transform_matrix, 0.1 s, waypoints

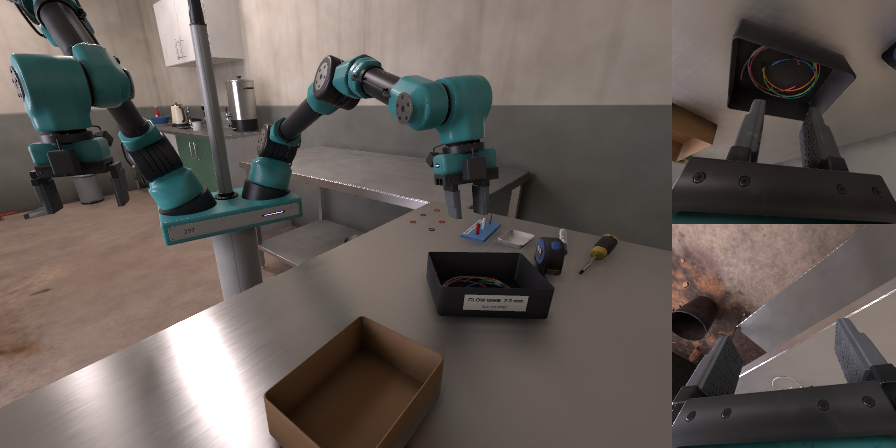R 551 -327 203, 0 0 -100, 20 98 0, 94. L 865 269 158, 22 1 -98, 41 90 10, 37. Camera 1243 -209 363, -82 44 -37, 49 87 -4
right matrix: -0.980 0.198 -0.001 0.551 0.198 0.980 -0.003 -0.327 0.001 -0.003 -1.000 0.203; gripper: 0.094
left matrix: -0.884 0.414 0.219 0.865 0.426 0.905 0.010 0.269 -0.194 0.102 -0.976 0.158; gripper: 0.037

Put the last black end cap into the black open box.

right matrix: -0.982 0.191 -0.001 0.551 0.191 0.982 -0.004 -0.328 0.000 -0.004 -1.000 0.203
left matrix: -0.897 0.422 0.135 0.846 0.427 0.904 0.012 0.292 -0.117 0.068 -0.991 0.194; gripper: 0.040
